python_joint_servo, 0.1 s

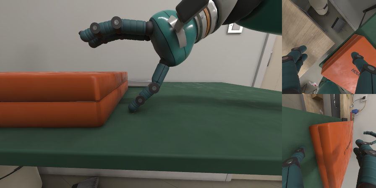R joints 86 48 -51 121 102 -51 -18, 355 99 974, -22 82 -52, -4 53 85, 125, tips 0 -69 147, 12 74 146, -12 72 147. L joints 120 116 -80 78 -79 111 -50, 365 618 1076, -1 0 -100, 76 -65 0, 114, tips 0 66 146, 12 -64 147, -12 -64 147. Torso joints 403. Base. Head 12 14. Camera 190 19 981, 95 19 -25, 20 -98 0
right.servo_j([1.497, 0.843, -0.888, 2.110, 1.777, -0.885, -0.306])
right.gripper.move(0.125)
right.move_thumb(0.000, -0.069, 0.147)
right.move_index(0.012, 0.074, 0.146)
right.move_middle(-0.012, 0.072, 0.147)
left.servo_j([2.102, 2.020, -1.388, 1.353, -1.373, 1.938, -0.871])
left.gripper.move(0.114)
left.move_thumb(0.000, 0.066, 0.146)
left.move_index(0.012, -0.064, 0.147)
left.move_middle(-0.012, -0.064, 0.147)
torso.move(0.403)
base.move(0.000, 0.000, 0.000)
head.move(0.202, 0.248)

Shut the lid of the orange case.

right.servo_j([1.535, 0.883, -0.862, 2.112, 1.822, -0.940, -0.303])
right.gripper.move(0.126)
right.move_thumb(0.000, -0.079, 0.144)
right.move_index(0.012, 0.075, 0.146)
right.move_middle(-0.012, 0.075, 0.146)
left.servo_j([2.105, 2.009, -1.380, 1.333, -1.381, 1.950, -0.881])
left.gripper.move(0.126)
left.move_thumb(0.000, 0.073, 0.146)
left.move_index(0.012, -0.074, 0.146)
left.move_middle(-0.012, -0.074, 0.146)
